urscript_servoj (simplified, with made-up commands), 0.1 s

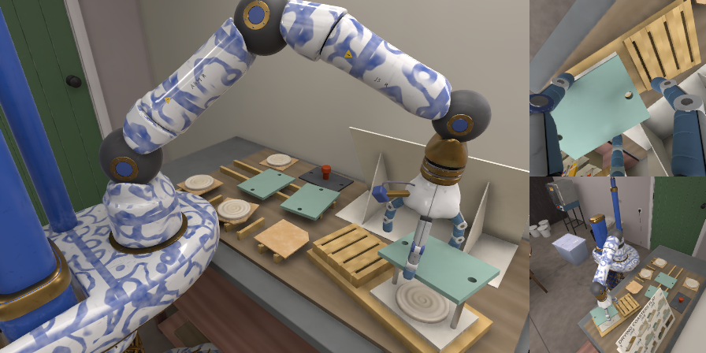R joints 40 44 -27 79 24 66 -89, 365 -432 943, 2 10 -99, 95 30 5, 122, tips 0 -74 147, 52 30 150, -64 36 147. Torso joints 538. Base. Camera -169 -596 1360, 61 64 -47, 71 -71 -4
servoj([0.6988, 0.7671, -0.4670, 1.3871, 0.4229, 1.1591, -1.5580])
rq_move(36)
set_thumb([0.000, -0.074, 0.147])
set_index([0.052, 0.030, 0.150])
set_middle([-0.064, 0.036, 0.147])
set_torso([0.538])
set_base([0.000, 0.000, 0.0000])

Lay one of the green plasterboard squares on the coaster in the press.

servoj([0.7174, 0.7753, -0.4556, 1.3715, 0.4349, 1.1850, -1.5678])
rq_move(63)
set_thumb([0.001, -0.065, 0.149])
set_middle([-0.056, 0.027, 0.149])
set_base([0.000, 0.000, -0.0001])
